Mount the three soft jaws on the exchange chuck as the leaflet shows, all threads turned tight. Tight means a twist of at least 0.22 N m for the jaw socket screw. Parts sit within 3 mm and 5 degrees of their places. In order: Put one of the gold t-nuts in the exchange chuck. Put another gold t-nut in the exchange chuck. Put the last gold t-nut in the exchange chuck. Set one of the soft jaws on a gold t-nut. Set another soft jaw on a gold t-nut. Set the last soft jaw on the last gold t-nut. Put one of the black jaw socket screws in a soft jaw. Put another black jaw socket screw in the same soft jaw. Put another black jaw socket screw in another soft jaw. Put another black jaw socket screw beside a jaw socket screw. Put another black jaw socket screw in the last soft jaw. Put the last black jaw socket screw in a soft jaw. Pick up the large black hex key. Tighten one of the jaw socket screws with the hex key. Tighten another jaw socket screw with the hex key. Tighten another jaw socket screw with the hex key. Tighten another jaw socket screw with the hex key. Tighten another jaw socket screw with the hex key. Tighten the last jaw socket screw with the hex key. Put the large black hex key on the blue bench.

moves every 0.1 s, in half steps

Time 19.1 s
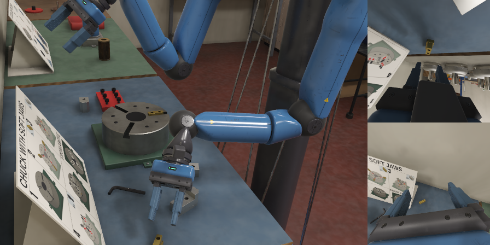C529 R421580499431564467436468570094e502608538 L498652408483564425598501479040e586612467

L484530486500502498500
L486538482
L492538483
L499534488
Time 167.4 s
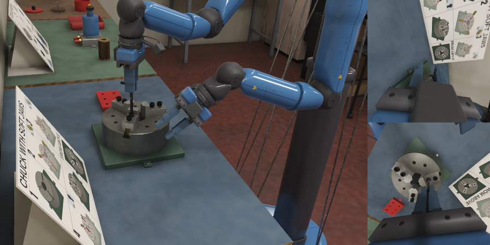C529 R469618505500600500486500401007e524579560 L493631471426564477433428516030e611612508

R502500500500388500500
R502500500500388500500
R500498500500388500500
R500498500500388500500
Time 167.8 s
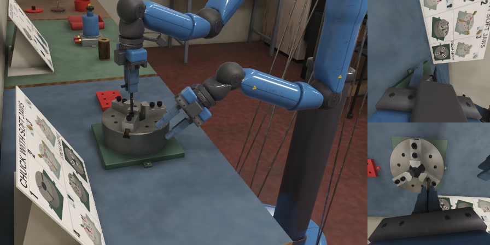C529 R469618505500600500566500424007e525579560 L493631471426564477433428516030e611612508

R500498500500386500500
R502500502500386500500
R502500502500388502500
R500500500500388502500
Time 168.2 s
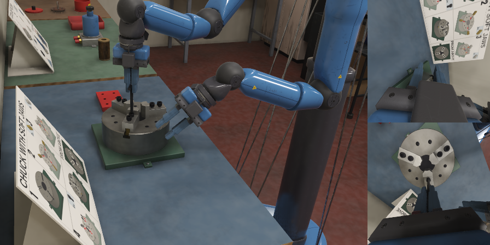C529 R470618505500600500600500501007e525579560 L493631471426564477433428516030e611612508

R500498500500386500500
R502498500500386500500
R502500502500388500500
R500500502500388500500
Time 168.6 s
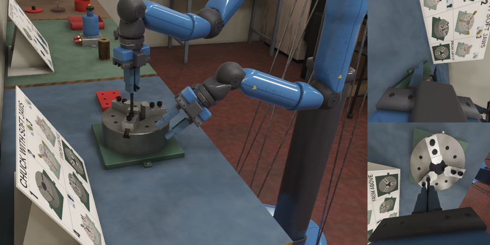C529 R470618505500600500572500570007e525579560 L493631471426564477433428516030e611612508

R500498500500386502500
R500498500500392502500
R500500500500426500500
R500500500500462500500
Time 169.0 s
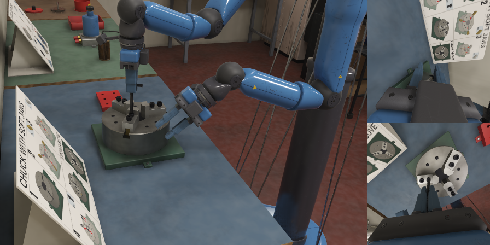C529 R470618506500600500503500600007e525579560 L493631471426564477433428516030e611612508

R500502500500484500500
R500506502
R500506502
R502506500
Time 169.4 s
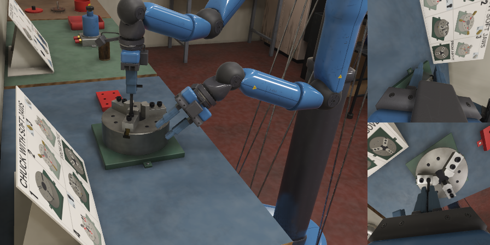C529 R470619506500600500499500600007e525579560 L493631471426564477433428516030e611612508

hold
R500506500
R500506500
hold
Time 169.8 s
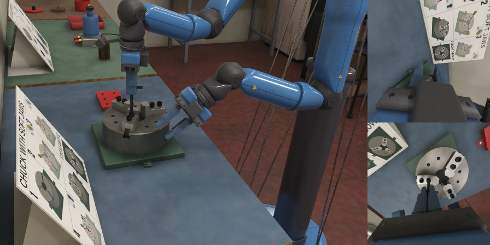C529 R470620506500600500499500600007e525580560 L493631471426564477433428516030e611612508

R500498500500508500500
R500498500500546500500
R502500500500588500500
R500500500500606500500
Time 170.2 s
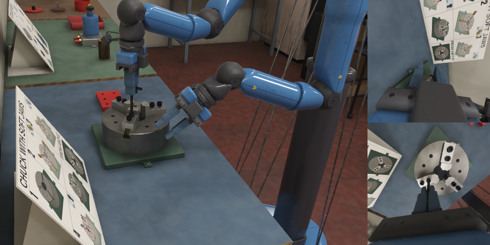C529 R470620506500600500533500594007e525580560 L493631471426564477433428516030e611612508

R500500500500610500500
R500500500500610500500
R500500500500610500500
R500500500500610500500
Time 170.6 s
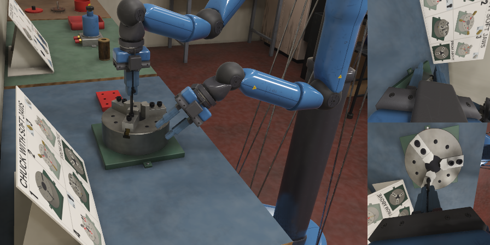C529 R470620505500600500596500528007e525580560 L493631471426564477433428516030e611612508

R500500500500610500500
R500500500500612500500
R500500500500610500500
R500500500500610498500
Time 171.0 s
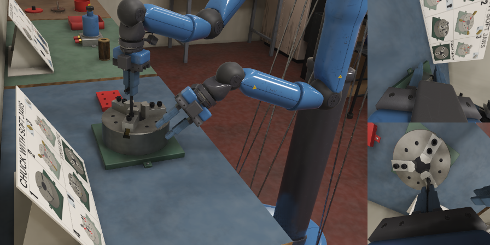C529 R469620505500600500585500447007e525580560 L493631471426564477433428516030e611612508

R500500502500610498500
R500500502500610500500
R502500502500610500500
R502500500500612500500
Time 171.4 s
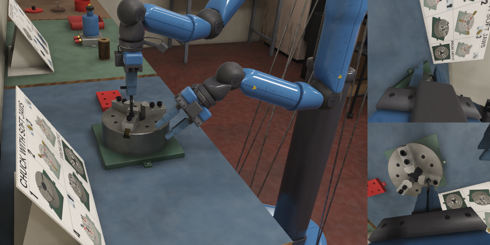C529 R469620505499600500516500401007e525580560 L493631471426564477433428516030e611612508

R502500500500610498500
R500500500500610498500
R500500502500610498500
R502500500500612500500
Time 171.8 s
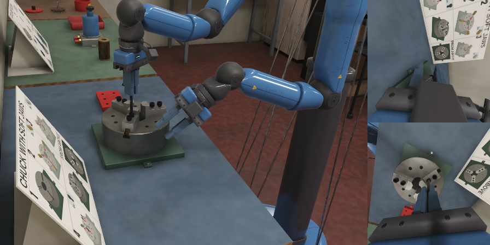C529 R469620506500600500437500423007e525579560 L493631471426564477433428516030e611612508

R502498500500604500500
R502496500500564500500
R500494500
R500488500
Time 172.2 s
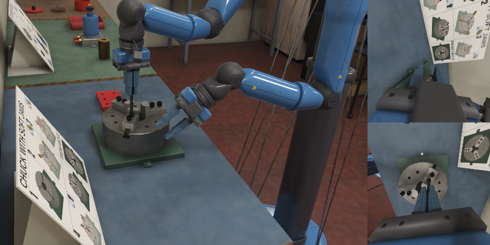C529 R469620506500600501412500453007e525580560 L493631471426564477433428516030e611612508

R500486500498492500500
R502490500500454500500
R502498502500414500500
R500500500500396500500
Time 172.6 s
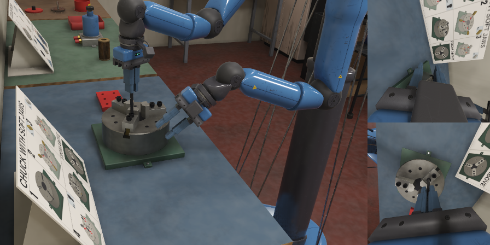C529 R470618506500600500433500426007e525579560 L493631471426564477433428516030e611612508

R500500500500394500500
R500498500500394500500
R500498500500392500500
R500500500500392500500
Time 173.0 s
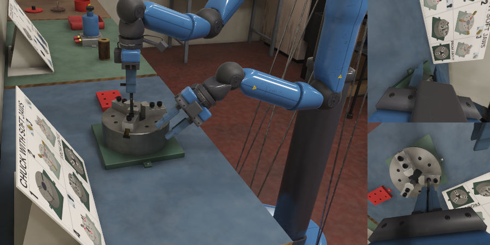C529 R469618505500600500509500400007e525579560 L493631471426564477433428516030e611612508

R502498500500392500500
R502498500500392500500
R502500500500392500500
R500500500500392502500
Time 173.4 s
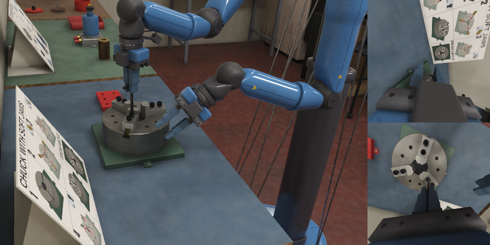C529 R470618505500600500585499448007e524579560 L493631471426564477433428516030e611612508

R500500500500392502500
R502498500500392500500
R502498502500392500500
R500498502500392500500
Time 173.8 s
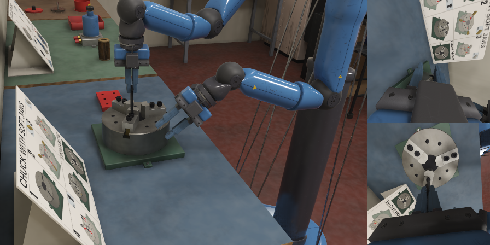C529 R470618505500600500596500528007e525579560 L493631471426564477433428516030e611612508

R500500502500392500500
R500498500500392502500
R500500500500392502500
R500500500500392500500
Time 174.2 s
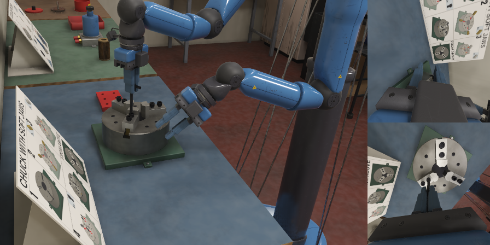C529 R470618506500600500544500590007e525579560 L493631471426564477433428516030e611612508

R500498500500398500500
R500498502500428500500
R502502502500462500500
R502504500500484500500
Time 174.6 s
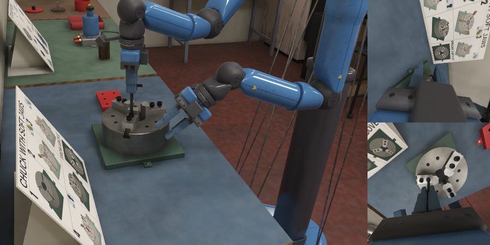C529 R470619506500600500500500600007e525579560 L493631471426564477433428516030e611612508

R500504500
R500506500
R500506500
hold
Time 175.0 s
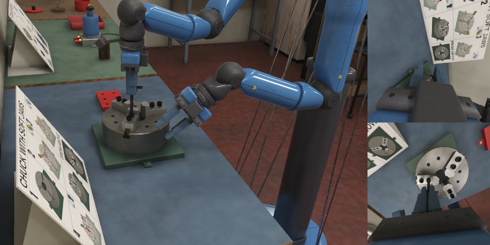C529 R470620506500600500499500600007e525580560 L493631471426564477433428516030e611612508

hold
hold
R500500500500546500500
R500502500500594500500
R500502500500610500500
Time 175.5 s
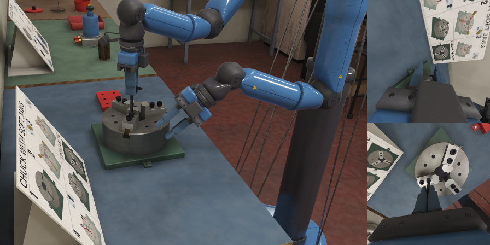C529 R470620505500600500523500597007e525580560 L493631471426564477433428516030e611612508

R500502500500610500500
R500502500500610500500
R500500500500610500500
R500500500502610500500
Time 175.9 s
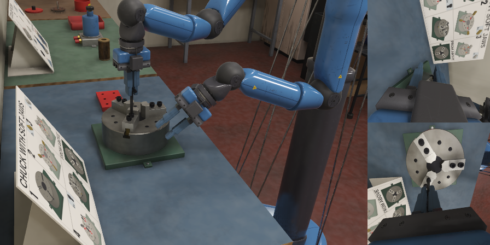C529 R470620505500600499588500547007e525580560 L493631471426564477433428516030e611612508

R500500500502610500500
R500500502500610500500
R500500502500610500500
R500500502500610498500
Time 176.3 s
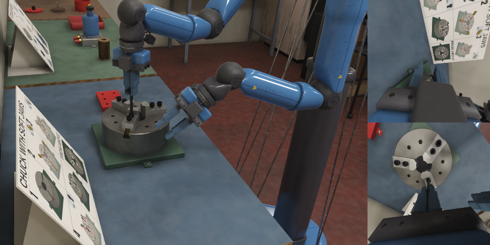C529 R469620505499600500594500465007e525580560 L493631471426564477433428516030e611612508

R500500502500610498500
R500500502500612500500
R502500500500612500500
R502500500500610500500
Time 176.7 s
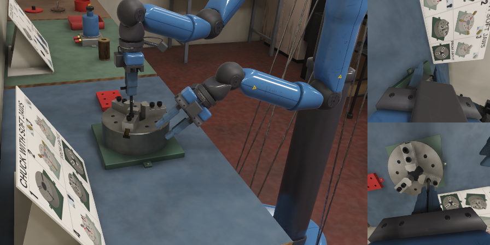C529 R469620505499600500526500403007e525580560 L493631471426564477433428516030e611612508

R502500502500610498500
R500500502500612498500
R500500500500610498500
R502500500500610500500
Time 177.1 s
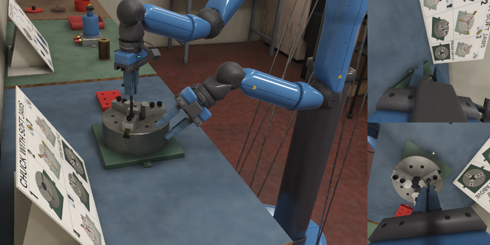C529 R469620506500600500445500417007e525579560 L493631471426564477433428516030e611612508

R502500500500602500500
R502498500500564500500
R500494500
R500490500
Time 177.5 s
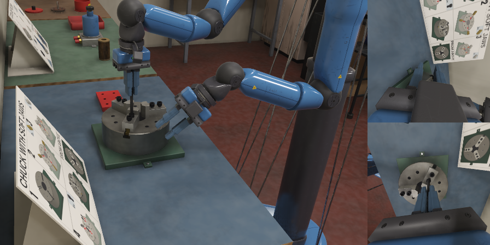C529 R469620506500600500412500453007e525580560 L493631471426564477433428516030e611612508

R500486500498492500500
R502490500500454500500
R502496502500414500500
R500498500500396500500
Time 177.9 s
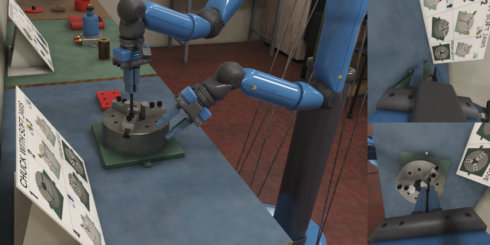C529 R470618506500600500433500426007e525579560 L493631471426564477433428516030e611612508

R500500500500392500500
R500500498500392500500
R500500500500394500500
R500498500500392500500
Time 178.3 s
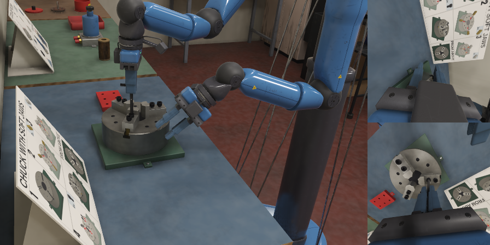C529 R469619505500600500499500400007e525579560 L493631471426564477433428516030e611612508

R502498500500392500500
R502498500500392500500
R500500500500392500500
R500500502500392502500
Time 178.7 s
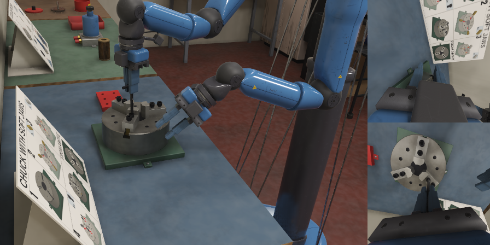C529 R470618505500600500573499431007e524579560 L493631471426564477433428516030e611612508

R502498502500392502500
R502498500502392500500
R500498500500392500500
R500500500500392500500
